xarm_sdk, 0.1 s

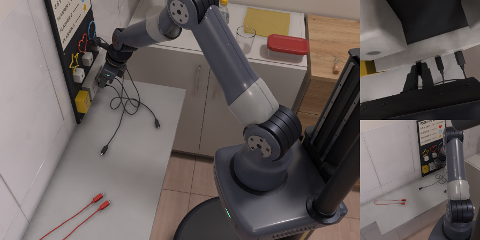R 442 -475 85, 40 -19 -90, -43 -90 0, 11. Base. Camera 458 490 990, -20 -62 -76, -97 26 4
arm.set_servo_cartesian([442.3, -474.8, 84.9, 179.9, -26.0, -25.1])
arm.set_gripper_position(83)
base.move(0.0, 0.0, 0.0)

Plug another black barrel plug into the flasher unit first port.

arm.set_servo_cartesian([441.3, -474.0, 85.0, 179.9, -26.0, -25.1])
arm.set_gripper_position(168)
base.move(-0.1, 0.1, 0.0)
